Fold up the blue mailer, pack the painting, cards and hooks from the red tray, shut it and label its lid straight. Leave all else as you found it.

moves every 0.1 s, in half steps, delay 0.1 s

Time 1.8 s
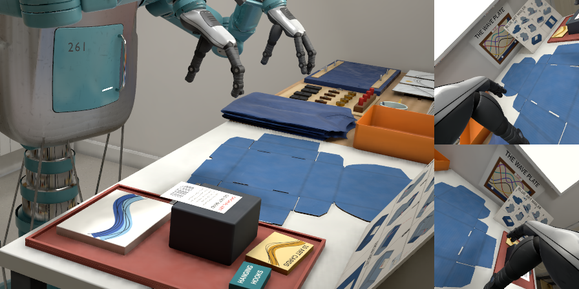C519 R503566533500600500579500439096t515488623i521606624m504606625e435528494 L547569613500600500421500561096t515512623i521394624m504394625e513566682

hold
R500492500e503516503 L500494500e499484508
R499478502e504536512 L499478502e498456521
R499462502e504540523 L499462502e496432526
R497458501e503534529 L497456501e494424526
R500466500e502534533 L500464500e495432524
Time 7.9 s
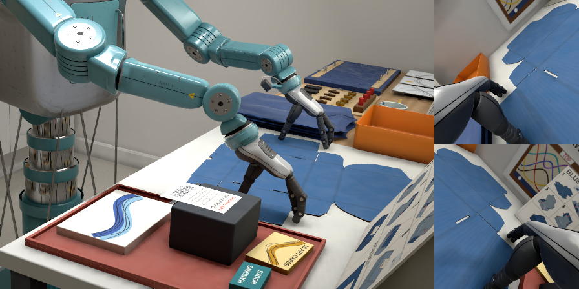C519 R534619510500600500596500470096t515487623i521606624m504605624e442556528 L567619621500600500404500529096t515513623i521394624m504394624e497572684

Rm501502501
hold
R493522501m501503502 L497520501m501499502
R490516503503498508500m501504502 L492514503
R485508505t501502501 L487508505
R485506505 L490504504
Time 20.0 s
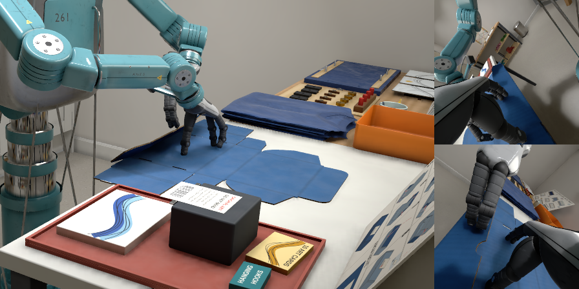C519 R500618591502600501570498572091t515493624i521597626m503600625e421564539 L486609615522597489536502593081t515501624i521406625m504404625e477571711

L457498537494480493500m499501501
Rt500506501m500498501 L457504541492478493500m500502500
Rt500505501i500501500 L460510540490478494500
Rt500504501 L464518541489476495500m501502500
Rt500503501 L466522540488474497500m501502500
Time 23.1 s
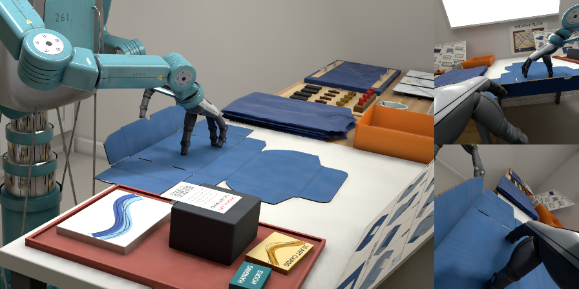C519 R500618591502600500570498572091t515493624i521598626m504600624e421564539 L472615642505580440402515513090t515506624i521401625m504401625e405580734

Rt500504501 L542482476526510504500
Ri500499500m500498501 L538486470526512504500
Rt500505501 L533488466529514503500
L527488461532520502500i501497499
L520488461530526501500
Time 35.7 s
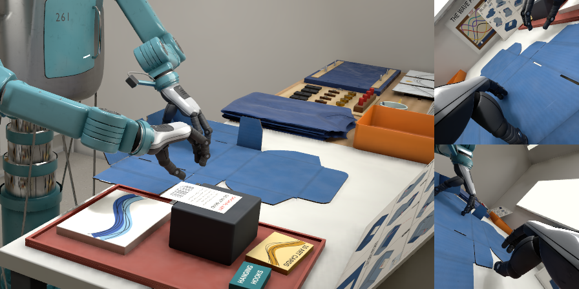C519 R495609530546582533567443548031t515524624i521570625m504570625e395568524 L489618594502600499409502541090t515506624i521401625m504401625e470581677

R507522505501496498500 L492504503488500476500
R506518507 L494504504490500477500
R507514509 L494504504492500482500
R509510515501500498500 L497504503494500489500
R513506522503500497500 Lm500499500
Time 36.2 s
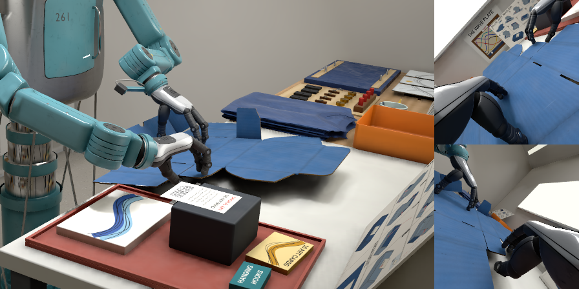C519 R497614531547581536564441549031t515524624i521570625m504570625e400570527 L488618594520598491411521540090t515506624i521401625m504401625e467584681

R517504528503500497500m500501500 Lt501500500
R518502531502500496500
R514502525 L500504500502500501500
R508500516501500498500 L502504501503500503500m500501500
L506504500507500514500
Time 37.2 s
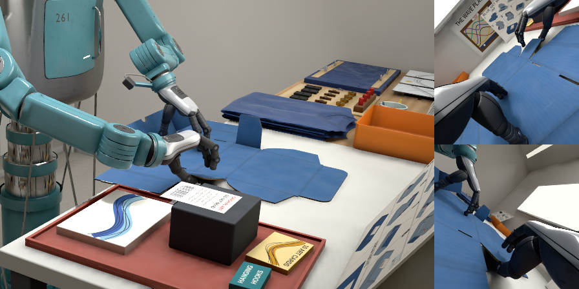C519 R501614539549578538562438548033t514522624i521570625m504571625e401573531 L489618594505600497409505541091t515507624i521401625m504401625e470581678

R508472518500496500500e495488487 L499522502504500506500t501498500
R514470525499492502500e505484487 Lm500499502
R520470532496492505500e510484491 Lt501498500
R522474537495494507500e511486494 Lm500498502
R525480540494498509500 Lm501498502
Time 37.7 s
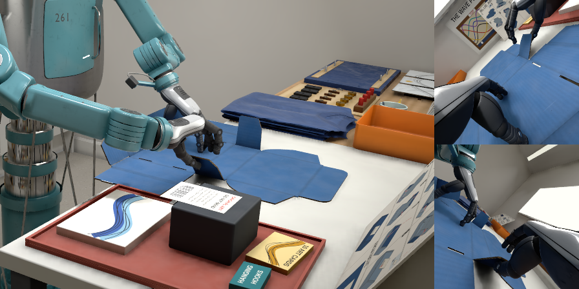C519 R503607545547579539560439551032t515523625i521570625m504571625e401570528 L489618593501600499409501541090t515506624i521401625m504402624e470581677

R526486543492500510500
R528496548491500511500 Lm501497502
R529506551488500513500t500502499
R528516548488500514500
R524524542490500513500 Lm501497502
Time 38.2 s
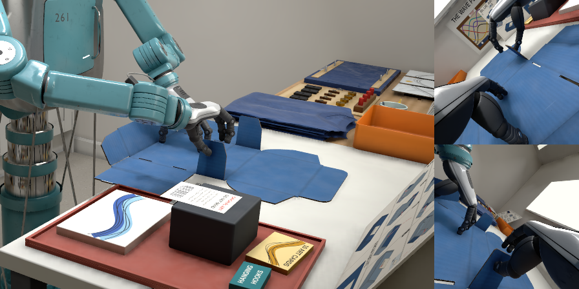C519 R509604557539586533565449556032t516523624i521570625m504571625e406566528 L489618593501600499409502541090t515506624i521401625m504402625e470581677

R521532532491500511500
R517536528492500510500t500501500 Lm501496503
R513534521493500508500
R512528513494500509500 Lt500498501
R506510502494496509500 Lm501495501
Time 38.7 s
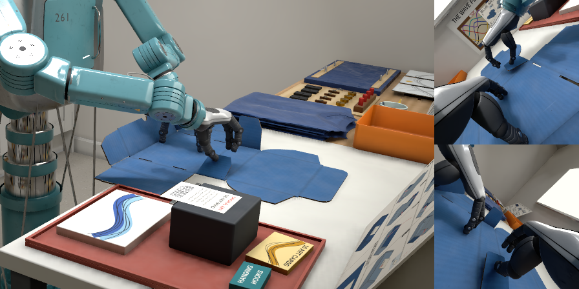C519 R512611565531592526569460560031t515524624i521570625m504571625e414565533 L489618593502600499409502541089t516506624i521401625m504402626e470581677

R499488493494492509500t500499501
R494472483493486508500t499499501 Lt500499500m501494501
R490466477493480508500 Lm501494501
R488472467489476511500t499499500e520460489
R483482463485474516500t500499500e526456493
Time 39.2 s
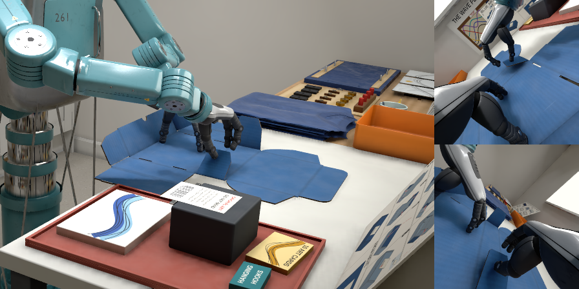C519 R511609564521595522566469569032t515524625i521570625m504571625e418560532 L489618593502600499409502541088t516505625i521401625m504402626e470581677

R486490466481474516500 Lt499500500m501494500
R488496476479474515500
R489500480481476514500 Lm501493500
R487502479485478511500 Lt499501500
R486502477488482508500 Lt499501499m502493501
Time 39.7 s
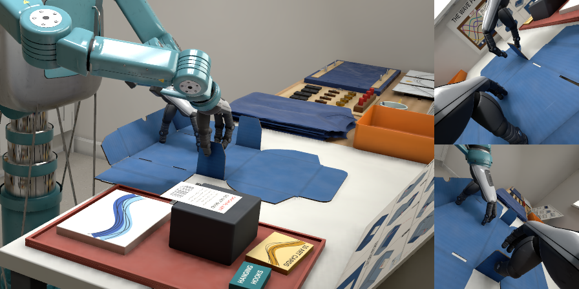C519 R506606556506599509551489586032t515523625i521570625m504571625e425551533 L489618593501600499409502541089t515505625i521401625m504401625e470581677

R486502475491486507500
R492502482494492504500
hold
hold
Lm501493501
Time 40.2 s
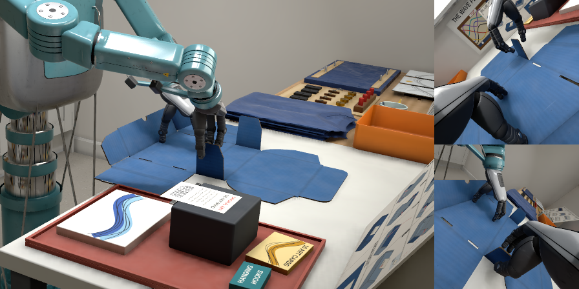C519 R503606551501600502541498591032t515523625i521570625m504571625e427548534 L489618594502600499409502541090t515505624i521401625m504401625e470581677

Lm501492501
Lt500501500
hold
R505504498
hold
R505504498
Lt500501501
hold
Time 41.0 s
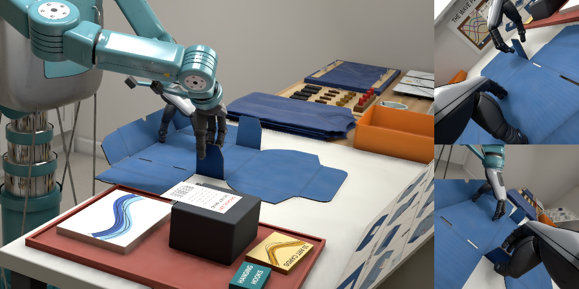C519 R504606551501600502541498591032t515523625i521570625m504571625e428548534 L489618594502600499409502541090t515506624i521401625m504401625e470581677

Lm501491501
Rt500506500i500495500m500496500
Rm500495500
Rt500506500i500494500m500495500
Rt500505500i500494500m500495500 Lt500502499m501493501
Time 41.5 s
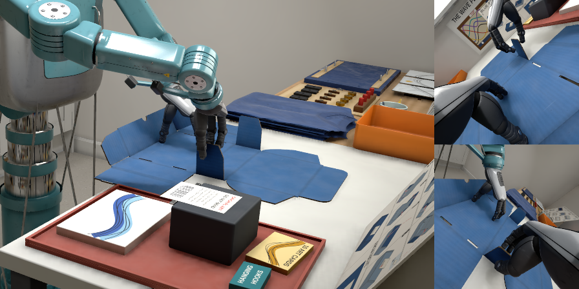C519 R504606551501600502541498591025t515527625i521567626m504568625e428548534 L489618594501600499409502541090t515506625i521401625m504401625e470581677

Rt500505500i500494500m500495500 Lt500498501i500503501m500499501
Rt500505500i500494500m500495500 Lt500493501i500506501m500502500
Rt500505500i500494500m500495500 Li500505501
Rt500505500i500494500m500495500 Lt500494501i500502500
Rt500506500i500494500m500495500 Lt500496501i499500500
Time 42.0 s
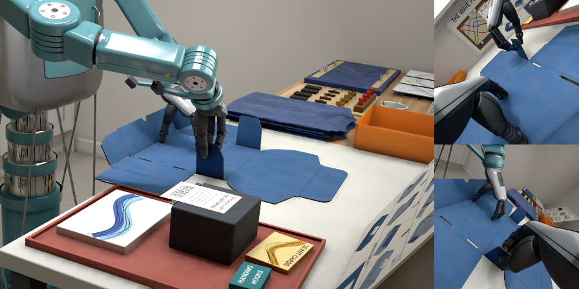C519 R504606551501600502541498591009t515535625i521558626m504560625e428548534 L489618593501600499409501541087t515505625i521404626m504402624e470581677

Rt500506500i500494500m500495500 Lt500497501i500499500m501500501
R500500500499500497500m500495500 Lt500498500
R495500502497498492500t500504499m500499500 Lt500499500i500498500
R490498504493496484500t501512495i499492496m500498498
R482496508490496477500t502520492i499487494m501496497 Lt500499500i500498499
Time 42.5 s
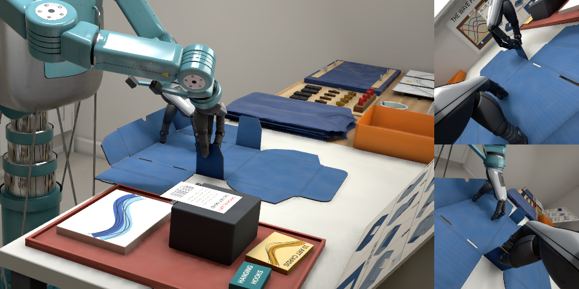C519 R503606551504600501541498591000t515538626i521553626m504554626e426549532 L489618593501600499409501541087t515505625i521404626m504402624e470581677

R475496514488498471500t503522491i499485494m501494497 Lt501500500i500498499
R472496517486498471500i498485494e431506452 Lm500499501
R469500518484498470500 Lt500499500
R468502520480500468500i498485493
R468504521482502471500
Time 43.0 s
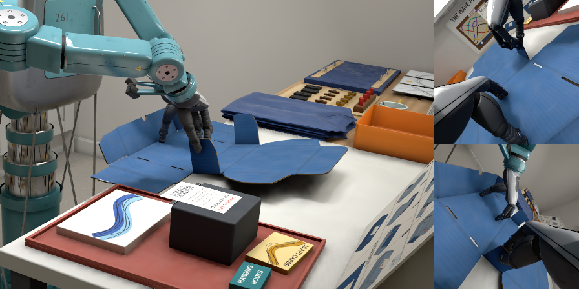C519 R498605553528595489539499592000t514540624i519553626m505553625e410552520 L489618593501600499409501542089t514507624i521403626m504404624e470581677

R468506520489502480500
R471508518495500491500 Li500499500
R474514517498500499500
R474518517499502502500t504521491m500497498
R476522516498506504500
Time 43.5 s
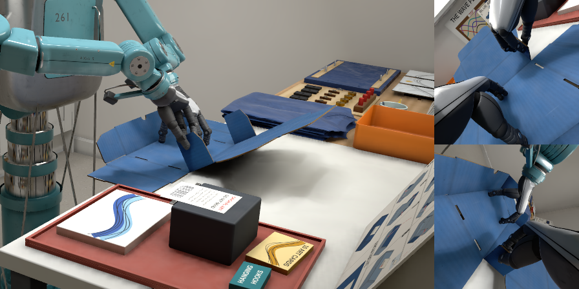C519 R492605557543588479541502591000t514540625i522552626m505552624e399553516 L489618593501600499409501542088t514507624i521402626m504405624e470581677

R480526518500510506500
R484528519504516512500
R489532521508524518500
R496534520511530520500t506520492i497484493
R501532518513532521500
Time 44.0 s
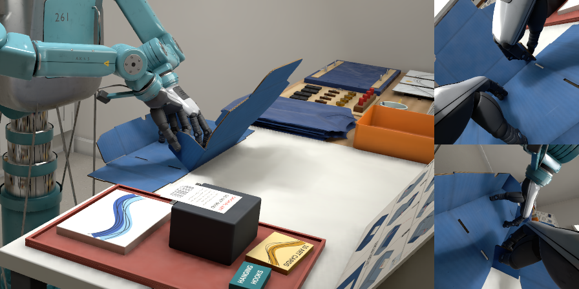C519 R487609561536590476552503586000t513541624i523553626m505553624e398556517 L489618593501600499409501542088t514506624i521402626m504405624e470581677

R505528513516530519500
R509526510517530518500
R511524509519530516500
R510524506520528515500
R509520504517522511500
